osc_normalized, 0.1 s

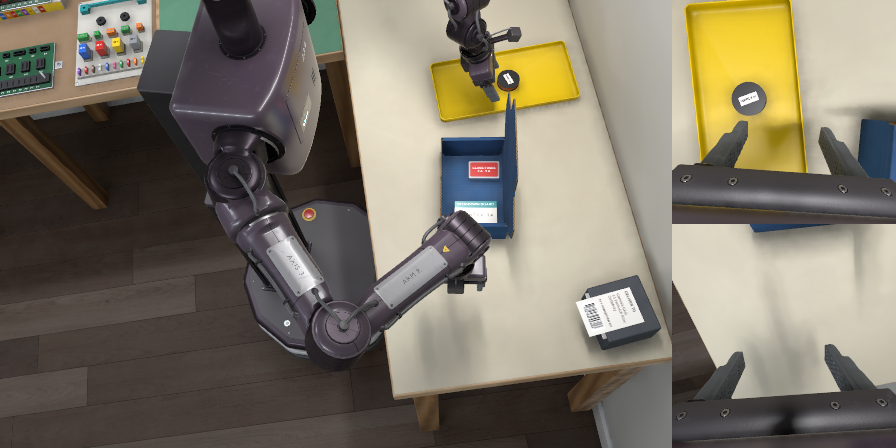R 438 -222 126, 0 -1 -100, 99 11 0, 90. L 471 296 98, 33 4 -94, 11 -99 0, 79. Base. Camera 466 -682 1561, -19 36 -91, 98 17 -14

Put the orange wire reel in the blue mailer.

[0.002, -0.001, -0.001, 0.000, 0.000, 0.000, -0.63, 0.071, 0.132, -0.037, 0.000, 0.000, 0.000, -0.44, 0.000, 0.000, 0.000]
